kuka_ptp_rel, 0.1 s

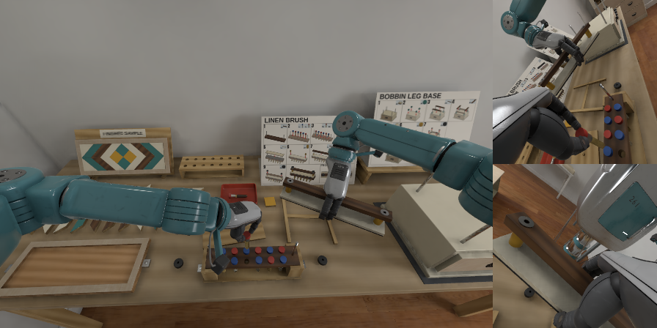R joints 86 29 -93 61 117 -101 -123, 468 -208 969, -1 -1 -100, -92 40 0, 50, tips 16 14 124, 21 79 126, 5 80 125. L joints 76 35 -93 128 37 -63 55, 376 17 966, 3 -3 -100, -68 73 -4, 6, tips 15 -33 124, 15 -62 125, 6 -44 63. Torso joints 362. Base. Camera 134 4 1424, 74 4 -67, 5 -100 0

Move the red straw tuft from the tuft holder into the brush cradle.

R: PTP_REL {A1 -0.03, A2 -0.03, A3 0.00, A4 -0.21, A5 -0.01, A6 -0.06, A7 -0.19}
R: GRIP(35.6)
L: PTP_REL {A1 0.02, A2 -0.14, A3 0.00, A4 -0.15, A5 0.06, A6 -0.02, A7 -0.02}
L: GRIP(0.0)
SET_base({forward -1.2, left -3.1, turn_left 0.49})
